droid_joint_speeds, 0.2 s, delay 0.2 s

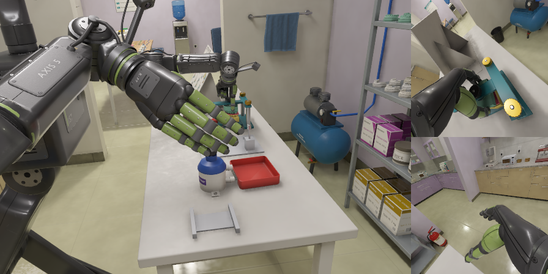R joints 93 80 -61 142 55 -106 141, 418 -345 328, 73 18 -66, 24 -97 0, 96, tips 15 -12 123, 21 106 124, 4 106 125, -13 107 122, -28 104 102. L joints 78 40 -76 62 44 -102 106, 591 428 87, 1 -1 -100, -2 -100 1, 61, tips 15 -7 124, 24 -85 126, 7 -83 125, -10 -40 59, -21 -40 54. Torso joints 435. Base. Camera 355 -784 497, 9 91 -41, 99 -13 -6

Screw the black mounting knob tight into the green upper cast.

[0.00, 0.00, 0.00, 0.00, 0.00, 0.00, 0.00, 0.00, 0.000, 0.000, 0.000, 0.000, 0.000, 0.000, 0.000, 0.000, 0.000, 0.000, 0.000, 0.000, 0.000, 0.000, 0.000, 0.01, -0.13, 0.03, -0.21, -0.01, -0.11, 0.15, 0.52, 0.000, 0.000, 0.000, 0.000, 0.000, 0.000, 0.000, 0.000, 0.000, -0.002, -0.004, -0.005, 0.000, 0.000, 0.000, 0.000, 0.000, 0.000, 0.00]
